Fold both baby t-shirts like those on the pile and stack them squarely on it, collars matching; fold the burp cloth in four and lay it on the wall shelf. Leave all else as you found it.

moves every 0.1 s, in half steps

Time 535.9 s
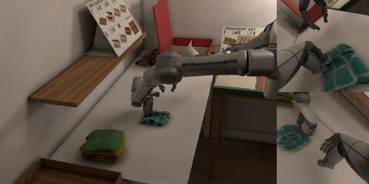C527 R533701642497600500401497513035t514526634i525576636m507576635r489576631e637667681 L504719613500600500477500403014t516467635i525437636m506437636r489434631e525620523

Lt501494500i500507500m500506500r500505500
Lt501495500i500507500m500506500r500505500
Lt501494500i500507499m500506500r500505500
Lt501494499i500506498m500506499r500505500
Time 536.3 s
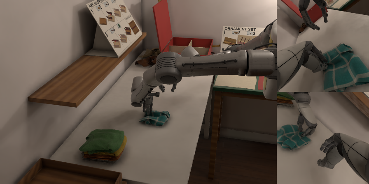C527 R533701642497600500401497513035t514526634i525576636m507576635r489576631e637667681 L504719613500600500477500403002t516461635i525444636m506444636r489440631e525620523

Lt501493499m500506499r500505500
Lt501490497i498506498m500505498r500506500
Lt503474490i496514494m499509495r500506500
Lt505460480i493523489m498513492
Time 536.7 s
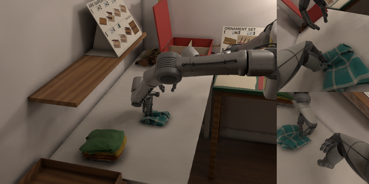C527 R533701642497600500401497513035t514526634i525576636m507576635r489576631e637667681 L504719613500600500477500403000t517461635i526446636m507445637r489447632e525620523

Lt506455476i492524487m498515491
Lt506456476
Lt506459477
Lt506459477
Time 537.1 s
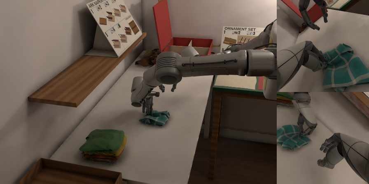C527 R533701642497600500401497513035t514526634i525576636m507576635r489576631e637667681 L504719613500600500477500403000t517457634i527445636m508447635r489449631e525620523

Lt505460478i491526487m497512494
Lt505460478
L501492496t506460478
L501482496502498500500t506459477m499513493
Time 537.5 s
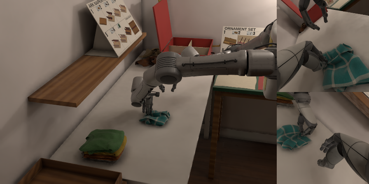C527 R533701642497600500401497513035t514526634i525576636m507576635r489576631e637667681 L504719613500600500477500403000t517457634i527445636m506448635r489449631e525620523

L499470492504496499500t506459477
L498458488504492499500t506459477
L495452479504486499500t506459477
L494452475504480499500t506459477
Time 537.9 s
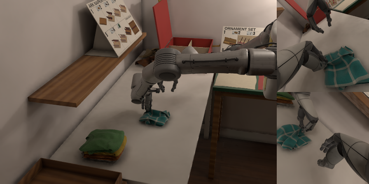C527 R533701642497600500401497513035t514526634i525576636m507576635r489576631e637667681 L504711611500600503483503401000t517457634i527445636m506448635r489449631e523614518

L490458468502474500500t506459477
L489464462500472500500t506459477
L488468458500470500500t506459477
L486474456500468500500t506459477
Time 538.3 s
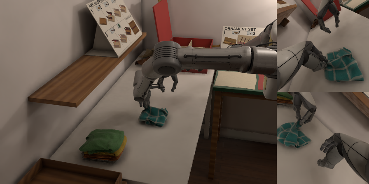C527 R533701642497600500401497513035t514526634i525576636m507576635r489576631e637667681 L501705605500600504500504400000t517457634i527445636m506448635r489449631e522604509

L484480455500466500500t506459477
L486488454500466500500t506459477
L486494454500468500500t506459477
L486498454500468500500t506459477
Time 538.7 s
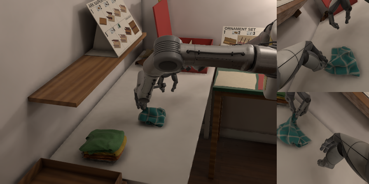C527 R533701642497600500401497513035t514526634i525576636m507576635r489576631e637667681 L498701594499600504527504404000t517457634i527445636m506448635r489449631e522598502

L485498453498468500500t506459477
L485498451498466500500t506459477
L486498456500470500500t506459477
L491500464500478500500t506459477
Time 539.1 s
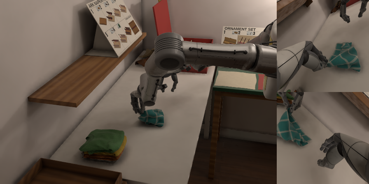C527 R533701642497600500401497513035t514526634i525576636m507576635r489576631e637667681 L494701585499600503548504412000t517457634i527445636m506448635r489449631e522594496

L495498477500486500500t506459477
L499498492t506459477
L500498498498498502500t506459477
Lt506459477
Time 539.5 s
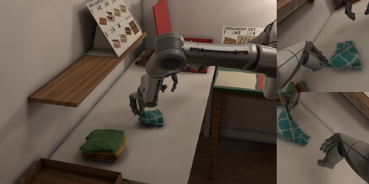C527 R533701642497600500401497513035t514526634i525576636m507576635r489576631e637667681 L493701582499600503553504416000t517457634i527445636m506448635r489449631e523593495

Lt506459477
Lt506459477
Lt506459477
Lt506459477
L502498502t506459477
Lt506459477
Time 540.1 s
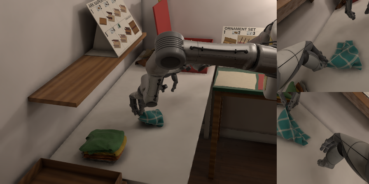C527 R533701642497600500401497513035t514526634i525576636m507576635r489576631e637667681 L493701582498600502554503416000t517457634i527445636m506448635r489449631e523593496

Lt506459477
L502498498t506459477
Lt506459477
R500498498t500499500r500501500 Lt506459477
R494498497500494500500 Lt506459477
R488498496500484500500 Lt506459477
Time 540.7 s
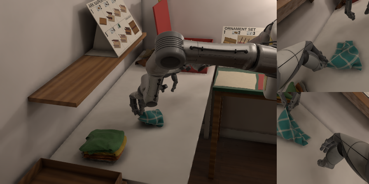C527 R533701642497600500401497512035t514525634i525576636m507576635r489577631e636667681 L493701583498600502554503416000t517456634i527445636m506448635r489449631e523593496

R480500495500474500500 Lt506459477
R475502492500468502500 Lt506459477
R471502490500466502500 Lt506459477
R471504488500464500500 L502498498502500500500t506459477
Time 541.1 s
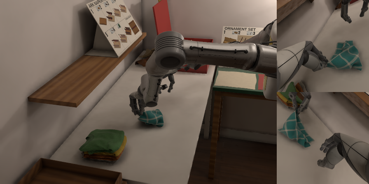C527 R527702640497600500401497490035t514525634i525576636m507576635r489577631e633663683 L493701583498600502554503416000t517456634i527445636m506448635r489449631e523593496

R470504486500464500500 Lt506459477
R470504484500464500500 Lt506459477
R472506482500464502500 Lt506459477
R472506482498464502500 Lt506459477
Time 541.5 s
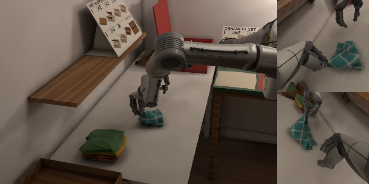C527 R521704637497600499406497465035t514525634i525576636m507576635r489577631e626658683 L493701583498600503554504416000t517456634i527445636m506448635r489449631e523593495

R474508482498464500500 Lt506459477
R472506482500464500500 Lt506459477
R473506478500464500500 Lt506459477
R471506474500464500500 Lt506459477
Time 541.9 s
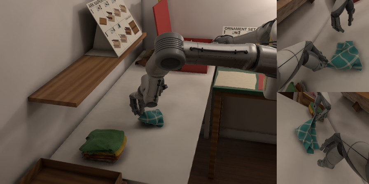C527 R515706633498600498419497442035t514525634i525576636m507576635r489577631e618652681 L493701583498600503554504416000t517456634i527445636m506448635r489449631e523593495

R472508472500464500500 Lt506459477
R472510468500464500500 Lt506459477
R472510468500464502500 Lt506459477
R473512466500464502500 Lt506459477
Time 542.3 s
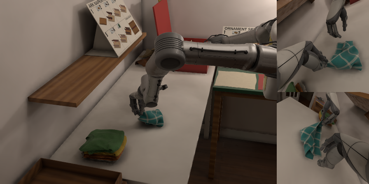C527 R508708627498600498437497422035t514525634i525576636m507576635r489577631e607650675 L493701582498600503554504416000t517457634i527445636m506448635r489449631e523593495

R475516466500464500500 Lt506459477
R474516468500464500500 Lt506459477
R474520470500464500500 Lt506459477
R478524473500466500500 Lt506459477
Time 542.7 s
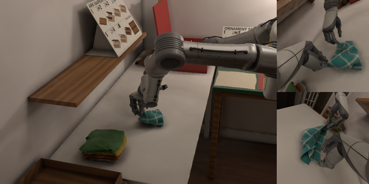C527 R502713621499600497459496409035t514525634i525576636m507576635r489577631e595649663 L493701582498600503554504416000t517457634i527445636m506448635r489449631e523593495

R485526478500472500500 Lt506459477
R492526487502482500500 Lt506459477
R497514493502490502500 Lt506459477
R502504498 Lt506459477
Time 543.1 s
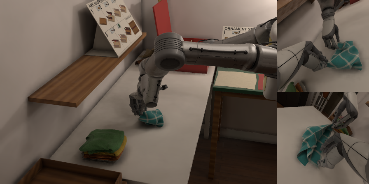C527 R500718617499600497473496404035t514525634i525576636m507576635r489577631e588649653 L493701582498600503554504416000t517457634i527445636m506448635r489449631e523593495

Lt506459477
Lt506459477
Lt506459477
Lt506459477
Lt506459477
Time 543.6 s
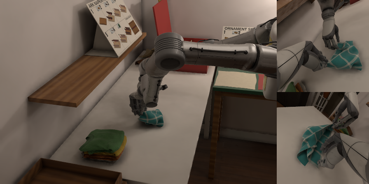C527 R500718617499600497474496404035t514525634i525576636m507576635r489577631e588649653 L493701582498600503554504416000t517457634i527445636m506448635r489449631e523593495

R506496501 Lt506459477
Lt506459477
Lt506459477
Lt506459477
L502498500t506459477
R504500499 Lt506459477
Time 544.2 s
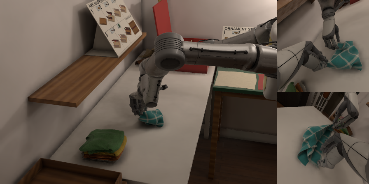C527 R500718617499600497474497404035t514525634i525576636m507576635r489577631e589649654 L493701582498600503554504416000t517457634i527445636m506448635r489449631e523593495

R504506499 Lt506459477
R504512499 Lt506459477
R507518497 Lt506459477
R507520497 Lt506459477
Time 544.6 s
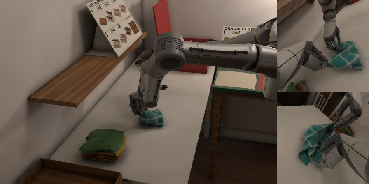C527 R500721617499600497474496404035t514525634i525576636m507576635r489577631e589651652 L493701582498600503554504416000t517457634i527445636m506448635r489449631e523593495

R507516497 Lt506459477
R504510499 Lt506459477
R504504499 Lt506459477
Lt506459477
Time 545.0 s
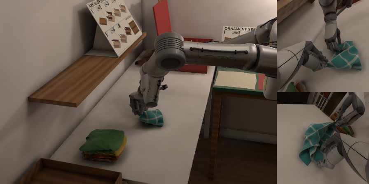C527 R500723617499600497474496404036t514524634i525576636m507576635r489577631e589652651 L494701582498600503553504416000t517456634i527445636m506448635r489449631e523593495

Rt500501500 Lt506459477
Ri499501500 Lt506459477
Rt501504500i500496500m500497500r500497500 Lt506459477
Rt501505500i500494500m500495500r500495500 Lt506459477
Rt501505500m500495500 Lt506459477
Rt501504500i500493500m500495500r500495500 Lt506459477
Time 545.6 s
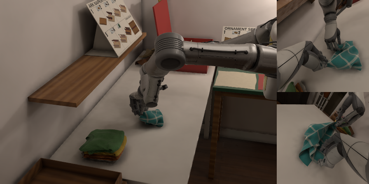C527 R500723616499600497474496404029t515528634i525573636m507572635r489574631e589652651 L493701582498600503554504416000t517456634i527445636m506448635r489449631e523594495

Rt501504500i500493500m500495500r500495500 Lt506459477
Rt501504500i500493499m500495500r500495500 Lt506459477
Rt501504500i500492499m500495500r500495500 Lt506459477
Rt501504500i500493499m500495500r500495500 Lt506459477
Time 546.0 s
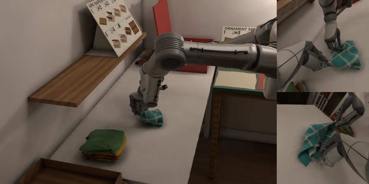C527 R500723616499600496474496404017t516533634i525566636m507566635r489567631e589652651 L493701582498600503554504416000t517456634i527445636m506448635r489449631e523594495

Rt501504500i499494500m500495500r500495500 Lt506459477
Rt501504500i499494500m500495500r500495500 Lt506459477
Rt501505500i499499500m500495500r500495500 Lt506459477
Rt501505500i500500499m500495500r500495500 Lt506459477
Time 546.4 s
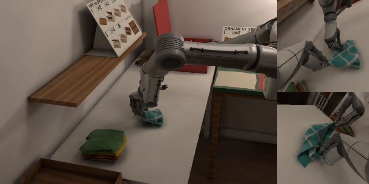C527 R500723616499600496474496404008t516537635i525562636m507559636r489561631e589652651 L494701582498600503554504416000t517456634i527445636m506448635r489449631e523594495

Rt501505500m500495500r500495500 Lt506459477
Rt501506500m500494500r500495500 Lt506459477
Rt501506500m500495500r500495500 Lt506459477
Rt501509497i499495498m500497498 Lt506459477
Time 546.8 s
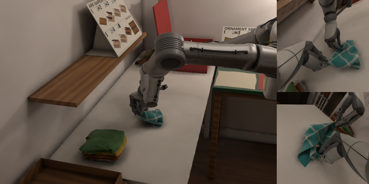C527 R500723617499600497474496404003t517539635i525564636m507554636r489554632e589652651 L494701582498600503553504416000t517456634i527445636m506448635r489449631e523594495

Rt503525490i497485495m499492496r500497500 Lt506459477
Rt505539480i496478491m498487493 Lt506459477
Rt506542477i496478490m498485492 Lt506459477
Rt506542477 Lt506459477
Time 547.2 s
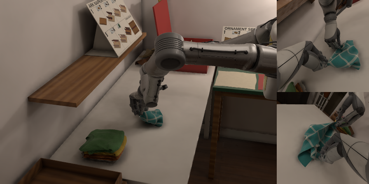C527 R500723616499600497474496404000t517542634i522558634m507555636r489551632e589652651 L493701582498600503553504416000t517456634i527445636m506448635r489449631e523594495

Rt506541477 Lt506459477
Rt506541477 Lt506459477
Rt506541477 Lt506459477
R506500501t506541477 Lt506459477
R506494501t506541477 L502496498500498500500t506459477
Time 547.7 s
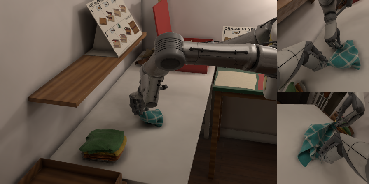C527 R500723617499600497474496404000t517543634i526555634m508556636r489551632e589652652 L493701582498600503554504416000t517456634i527445636m506448635r489449631e523594495

R506484501t506541477e493486503 L502494498500496500500t506459477
R506470503t506541477 L503492496500496500500t506459477
R505458507t506541477 L503492496500496500500t506459477
R507458507500502500500t506541477 L503492496500494500500t506459477e502488516
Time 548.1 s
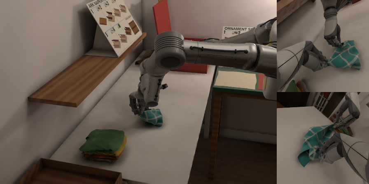C527 R501717617499600497474497404000t517543634i526555634m509556636r489551632e590649655 L493700582498600503556504417000t517456634i527445636m506448635r489449631e523592495

R507460509500506500500t506541477 L503492496500492500500t506459477e502486516
R508462513500512500500t506541477 L503492496498492500500t506459477e501492510
R512462518498520500500t506541477 L503492494498492500500t506459477e501494506
R516466518498526500500t506541477 L501492494500492502500t506459477e501494506
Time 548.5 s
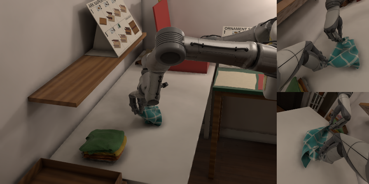C527 R502709620498600497463496407000t517543634i526555634m509556636r489551632e593646662 L493699581498600503561503421000t517456634i527445636m506448635r489449631e523589496

R515470520500528500500t506541477 L503492494500492502500t506459477e501494506
R514472518500530500500t506541477 L501492496500492500500t506459477
R514476518500530500500t506541477 L501496494500492500500t506459477
R515478520500532500500t506541477 L501496494500492500500t506460477
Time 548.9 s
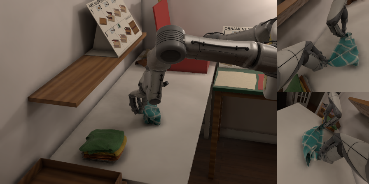C527 R505704624498600498445497417000t517543634i526555634m509556637r489551631e600645671 L493698580498600503565504424000t517456634i527445636m506448635r489449631e524588496

R515480520500528500500t506541477 L501496494t506460477
R512486516500522500500t506541477 L501496496498496500500t506460477e498506498
R508492511500516500500t506541477m496482491 L501496494498496500500t506460477e499508496
Rt506540477i494483491 L499498494t506460477e498508498
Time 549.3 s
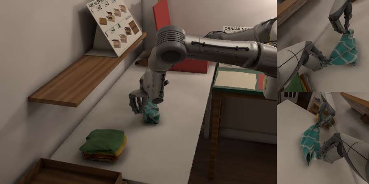C527 R506701626498600497433496426000t517544634i527555634m509558638r489551632e605645676 L493698580498600503567503426000t517456634i527445636m506448635r489449631e524588495

Rt505540477 L499498496500498502500t506460477e499502504
R503498505t505540477 Lt506460477
Rt505540478 Lt506460477
Rt505540478 Lt506460477
Rt505539478 Lt506460477
Rt505539478i494481491 Lt506460477
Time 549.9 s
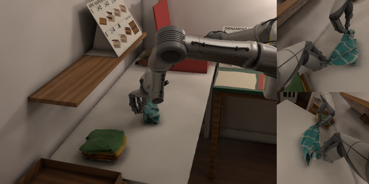C527 R506701626498600497433496426000t518545634i526556634m508557638r489551632e606645676 L493698580498600503568504426000t517456634i527445636m506448635r489449631e524588496

Rt505539478m497481490 Lt506460477
Rt505539478 Lt506460477
Rt505539478 Lt506460477
Rt505539478i494480490 Lt506460477
Rt505539478 Lt506460477
Rt505539477 Lt506460477
Rt505539477 Lt506460477
Rt505539477 Lt506460477
R504494501500502500500t505539478 L503494496t506460477
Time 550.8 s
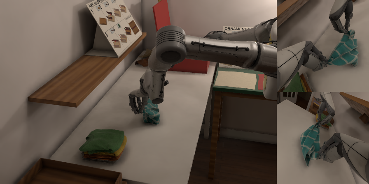C527 R506701626498600497433496426000t518546634i526557635m508557638r489551632e606645676 L493698580498600503568504426000t517456634i527445636m506448635r489449631e524588496

R507484497t505539478 L504486499500502502500t506460477
R513468492500504502500t505539477 L510474501502504502500t506460477e502496486
R520454489500506502500t505539477 L516462502502506502500t506460477e503492478
R526444488t505539477 L521454497502508502500t506460477e507476483
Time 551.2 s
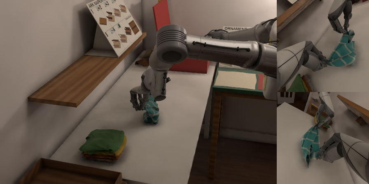C527 R509694624497600496430495429000t518546634i526557634m507555637r489551632e608643679 L495692580497600504565505424000t517456634i527445636m506448635r489449631e524586493

R528440488500502500500t505539477 L523448495500510500500t506460477
R530442488500502500500t505539477 L527448492500512500500t506460477
R532444490t505539477 L530448490500512500500t506460477
R532444488t505539477 L534448487500512500500t506460477
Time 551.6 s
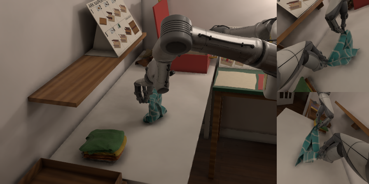C527 R515682622496600497429495429000t518546634i526557634m507555637r489551632e611638683 L501682579496600504559506419000t517456634i527445636m506448635r489449631e527578489

R534444489t505539477 L536448487500512498500t506460477
R536446487500502500500t505539477 L538450487500514498500t506460477
R538446489t505539477 L540450486498514500500t506460477i491527486
R540450486t505539477 L540452486498514500500t506460477
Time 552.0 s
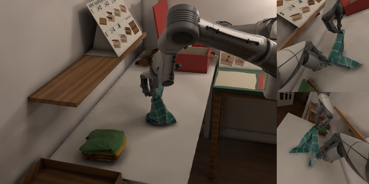C527 R522671620495600497429494430000t518546634i526557634m507555637r489551632e614634687 L508671576497600505551506414000t517456634i527445636m506448635r489449631e531569484

R540450486t505539477 L540452486500514500500t506460477
R543454484t505539477 L543454484500516500500t506460477
R545454484t505539477e512470514 L545454484498516500500t506460477
R547456485t505539477 L547456485498516498500t506460477
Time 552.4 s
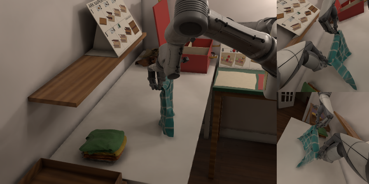C527 R531662617495600497429495430000t518546634i526557634m507555637r489551631e618629690 L517662573497600505541506409000t517456634i527445636m506448635r489449631e537560479

R549458485t505539477 L549458483500516498500t506460477
R549462483t505539477 L549460483500516498500t506460477
R549462483t505539477 L549462483498516500500t506460477
R553464483t505539477 L551464481498516500500t506460477
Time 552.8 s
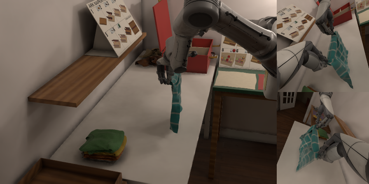C527 R541654613495600497429494430000t518546634i526557634m507555637r489551631e622624693 L527654570498600505530506405000t517456634i527445636m506448635r489449631e543553474

R555466484t505539477 L555468482498514500500t506460477
R551472485t505539477 L551472485500512498500t506460477
R540480488t505539477 L540480488500510500500t506460477e515490482
R525488492t505539477 L525488492498508500500t506460477e508498487
